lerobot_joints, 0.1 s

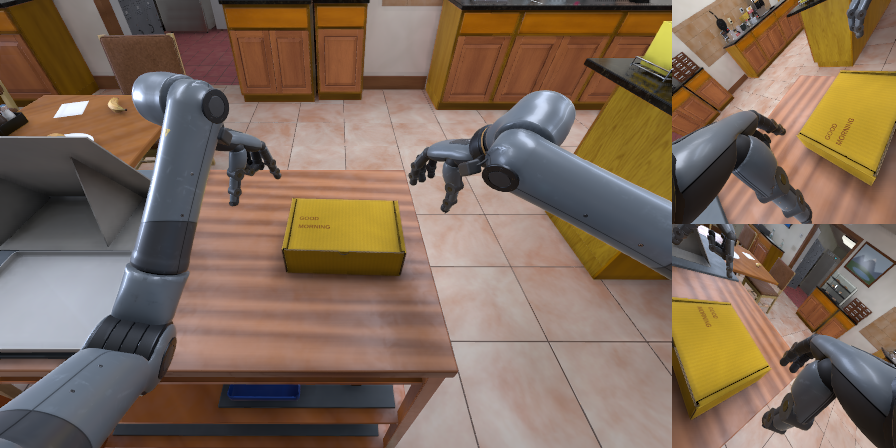R joints 41 69 -34 120 63 -63 29, 598 -188 1024, 7 4 -100, 89 45 8, 70, tips 17 3 124, 28 90 125, 6 90 124, -16 90 121. L joints 41 15 -2 98 34 -104 -1, 628 166 1016, -12 -5 -99, -87 49 8, 71, tips 17 13 122, 29 -105 124, 6 -44 76, -13 -40 68. Torso joints 642. Base. Head 0 45. Camera 132 0 1399, 71 0 -71, 0 -100 0
{"right_j1.pos": 40.9, "right_j2.pos": 69.5, "right_j3.pos": -34.5, "right_j4.pos": 119.6, "right_j5.pos": 63.4, "right_j6.pos": -62.8, "right_j7.pos": 28.9, "right_grip.pos": 73, "right_thumb_x.pos": 17.2, "right_thumb_y.pos": 3.5, "right_thumb_z.pos": 123.6, "right_index_x.pos": 27.5, "right_index_y.pos": 90.0, "right_index_z.pos": 125.0, "right_middle_x.pos": 5.6, "right_middle_y.pos": 90.3, "right_middle_z.pos": 124.3, "right_ring_x.pos": -16.4, "right_ring_y.pos": 89.7, "right_ring_z.pos": 121.1, "left_j1.pos": 41.1, "left_j2.pos": 15.2, "left_j3.pos": -2.1, "left_j4.pos": 98.3, "left_j5.pos": 34.3, "left_j6.pos": -103.9, "left_j7.pos": -0.9, "left_grip.pos": 74, "left_thumb_x.pos": 17.0, "left_thumb_y.pos": 12.9, "left_thumb_z.pos": 121.9, "left_index_x.pos": 29.0, "left_index_y.pos": -105.2, "left_index_z.pos": 123.8, "left_middle_x.pos": 5.6, "left_middle_y.pos": -43.8, "left_middle_z.pos": 76.5, "left_ring_x.pos": -13.1, "left_ring_y.pos": -40.2, "left_ring_z.pos": 67.8, "t1.pos": 641.6, "forward.pos": 0.0, "left.pos": 0.0, "turn_left.pos": 0.0, "pan.pos": 0.0, "tilt.pos": 45.0}

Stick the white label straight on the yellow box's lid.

{"right_j1.pos": 41.5, "right_j2.pos": 68.1, "right_j3.pos": -34.9, "right_j4.pos": 117.7, "right_j5.pos": 65.6, "right_j6.pos": -60.7, "right_j7.pos": 23.3, "right_grip.pos": 64, "right_thumb_x.pos": 17.2, "right_thumb_y.pos": 8.5, "right_thumb_z.pos": 123.6, "right_index_x.pos": 27.5, "right_index_y.pos": 86.0, "right_index_z.pos": 125.0, "right_middle_x.pos": 5.6, "right_middle_y.pos": 85.3, "right_middle_z.pos": 124.3, "right_ring_x.pos": -16.4, "right_ring_y.pos": 84.7, "right_ring_z.pos": 121.1, "left_j1.pos": 38.9, "left_j2.pos": 15.9, "left_j3.pos": -1.9, "left_j4.pos": 101.7, "left_j5.pos": 32.1, "left_j6.pos": -103.8, "left_j7.pos": 0.5, "left_grip.pos": 63, "left_thumb_x.pos": 17.0, "left_thumb_y.pos": 3.9, "left_thumb_z.pos": 123.9, "left_index_x.pos": 28.0, "left_index_y.pos": -95.2, "left_index_z.pos": 124.8, "left_middle_x.pos": 5.6, "left_middle_y.pos": -43.7, "left_middle_z.pos": 75.5, "left_ring_x.pos": -13.0, "left_ring_y.pos": -40.3, "left_ring_z.pos": 66.4, "t1.pos": 641.6, "forward.pos": 0.0, "left.pos": 0.0, "turn_left.pos": 0.0, "pan.pos": 0.0, "tilt.pos": 45.0}
